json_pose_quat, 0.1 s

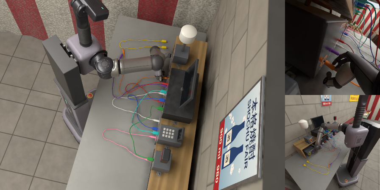R 452 -262 28, 31 -35 -88, -75 -66 -1, 15, tips 14 20 90, 14 59 91, 5 37 65, -8 34 55. Base. Camera -329 -879 1816, 30 30 -91, 81 -59 7
{"arm": {"position": [0.452, -0.262, 0.028], "rotation": [0.097, 0.884, -0.399, 0.221], "gripper": 0.015, "thumb": [0.014, 0.020, 0.090], "index": [0.014, 0.059, 0.091], "middle": [0.005, 0.037, 0.065], "ring": [-0.008, 0.034, 0.055]}, "base": [0.000, 0.000, 0.000]}

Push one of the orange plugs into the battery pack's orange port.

{"arm": {"position": [0.449, -0.263, 0.032], "rotation": [0.101, 0.885, -0.393, 0.229], "gripper": 0.016, "thumb": [0.014, 0.019, 0.090], "middle": [0.006, 0.037, 0.065], "ring": [-0.009, 0.033, 0.056]}}
